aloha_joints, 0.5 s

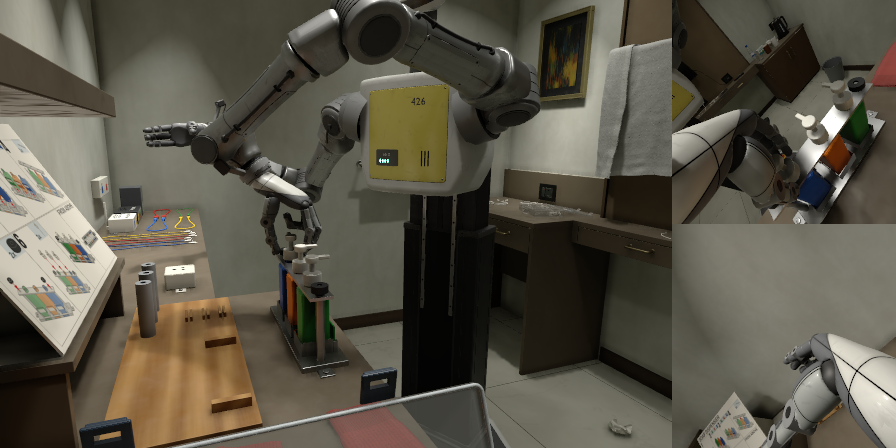R joints -28 45 55 114 -79 43 -123, 411 -561 375, 76 65 -3, 65 -76 -9, 104, tips 9 -10 133, 25 112 135, 7 113 135, -11 113 131. L joints 110 13 -117 77 -46 88 13, 468 -39 149, 0 0 -100, 62 -78 0, 37, tips 14 -23 135, 26 -77 136, 7 -77 136, -11 -43 71. Torso joints 723. Base. Camera 1033 572 361, -74 -65 -20, -66 75 -1
[1.924, 0.223, -2.047, 1.352, -0.795, 1.537, 0.229, 0.36, 0.014, -0.023, 0.135, 0.026, -0.077, 0.136, 0.007, -0.077, 0.136, -0.011, -0.043, 0.071, -0.488, 0.786, 0.960, 1.982, -1.385, 0.753, -2.138, 1.00, 0.009, -0.010, 0.133, 0.025, 0.112, 0.135, 0.007, 0.113, 0.135, -0.011, 0.113, 0.131, 0.723, 0.000, 0.000, 0.000]

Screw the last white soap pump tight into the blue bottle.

[1.949, 0.200, -2.034, 1.377, -0.880, 1.548, 0.117, 0.09, 0.017, -0.047, 0.129, 0.024, -0.060, 0.133, 0.007, -0.062, 0.132, -0.011, -0.044, 0.068, -0.488, 0.786, 0.961, 1.981, -1.384, 0.754, -2.140, 1.00, 0.009, -0.010, 0.133, 0.025, 0.112, 0.135, 0.007, 0.113, 0.135, -0.011, 0.113, 0.131, 0.723, 0.000, 0.000, 0.000]
